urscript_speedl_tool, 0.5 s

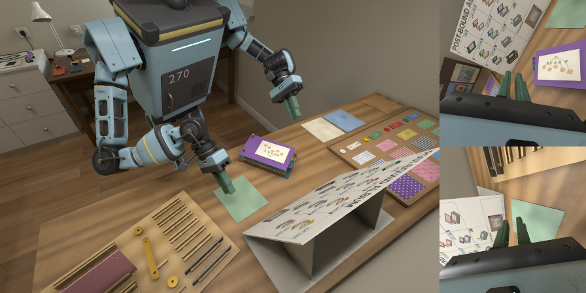R 9 525 364, 46 71 -52, -52 70 49, 16. L 245 417 588, 24 54 -81, -51 78 37, 10. Base. Camera 600, -2 69 73, 100 3 0

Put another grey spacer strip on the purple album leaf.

speedl(in_tool([0.221, -0.080, 0.070, -0.96, 0.04, 0.04]), a=5) # right
rq_move(217) # right
speedl(in_tool([0.000, 0.000, 0.000, 0.00, 0.00, 0.00]), a=5) # left
rq_move(231) # left
set_base([0.000, 0.000, 0.000])
